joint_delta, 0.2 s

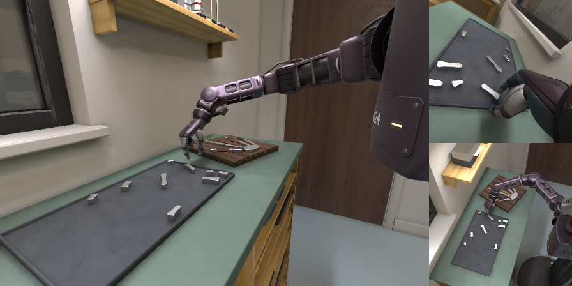R joints 80 60 -92 79 119 -55 -47, 523 -259 53, -11 7 -99, 57 82 -1, 17, tips 13 19 105, 13 60 105, 6 36 62, -8 34 55, -17 33 50. Torso joints 629. Base. Camera 229 302 260, 35 -90 -26, -93 -36 -2

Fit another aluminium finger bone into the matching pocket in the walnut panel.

R499475476506502537541501t500500500i500500500m500501499r500500499l500500500 B500500500
